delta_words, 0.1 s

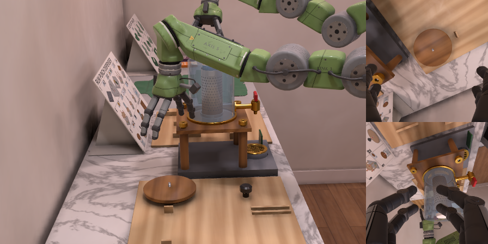R 57 356 1657, -15 82 -55, 96 -1 -27, 31, tips 19 -24 146, 18 23 146, -18 24 146, -18 -24 147. L -57 489 1293, -6 100 4, -56 0 -83, 126, tips 19 87 138, 18 -87 138, -18 -87 138, -18 87 138. Base. Camera 697, -1 35 94, 100 4 0

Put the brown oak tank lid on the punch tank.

R right 0 tipaway 0 open 1t500500500i500500500m500499500r500501500 L left 2 down 51 near 9 ccw 2 tipleft 1t500500500i500500500m500500500r500500500 B500500500
